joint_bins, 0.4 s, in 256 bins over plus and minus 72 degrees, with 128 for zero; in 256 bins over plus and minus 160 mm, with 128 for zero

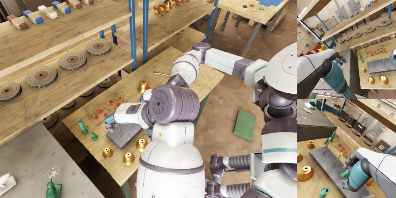R joints 97 39 -72 130 -138 100 -99, 623 -45 166, 2 0 -100, 100 -5 2, 40, tips 21 28 153, 34 88 154, 9 89 155. L joints 108 59 -38 126 77 -111 54, 582 275 461, 0 0 -100, -100 0 0, 119, tips 21 14 152, 30 -130 154, 6 -130 154. Torso joints 436. Base. Camera 445 544 992, 20 -61 -77, -94 -34 3

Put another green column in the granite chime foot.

121 125 121 134 119 128 135 87 128 128 128 128 128 128 128 128 128 128 128 128 128 128 128 128 255 128 128 128 128 128 128 128 128 128 128 128 128 128
